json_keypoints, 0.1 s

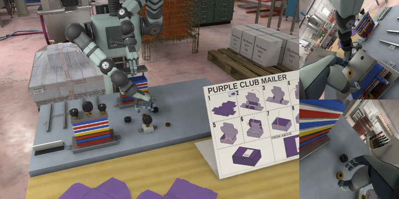R 567 13 35, 0 0 -100, 13 99 0, 38, tips 13 14 104, 20 64 105, 5 65 105, -8 34 55. L 419 1 178, -2 2 -100, -100 2 2, 53, tips 13 -8 105, 19 -75 107, 5 -74 105, -8 -37 47. Base. Camera 1526 -210 648, -84 22 -49, 28 96 -4
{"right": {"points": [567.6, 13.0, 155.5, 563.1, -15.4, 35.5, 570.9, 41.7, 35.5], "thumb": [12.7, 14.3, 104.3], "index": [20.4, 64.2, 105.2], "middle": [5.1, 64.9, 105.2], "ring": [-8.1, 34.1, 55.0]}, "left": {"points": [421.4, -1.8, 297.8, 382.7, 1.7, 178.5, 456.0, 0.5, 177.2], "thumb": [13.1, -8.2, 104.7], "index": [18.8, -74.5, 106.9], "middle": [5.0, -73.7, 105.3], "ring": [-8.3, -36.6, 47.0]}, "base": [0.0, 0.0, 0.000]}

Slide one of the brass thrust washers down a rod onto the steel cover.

{"right": {"points": [567.7, 13.6, 147.2, 563.6, -13.0, 27.2, 570.8, 40.5, 27.2], "thumb": [12.5, 14.8, 104.3], "index": [19.9, 62.2, 105.2], "middle": [5.1, 62.3, 105.2], "ring": [-8.1, 34.0, 54.9]}, "left": {"points": [420.9, -2.1, 297.0, 389.9, 1.2, 177.6, 448.0, 0.2, 176.6], "thumb": [13.3, -41.2, 96.7], "index": [18.3, -65.6, 107.1], "middle": [4.7, -50.7, 99.3], "ring": [-8.2, -36.7, 47.0]}, "base": [-0.1, -0.1, 0.000]}
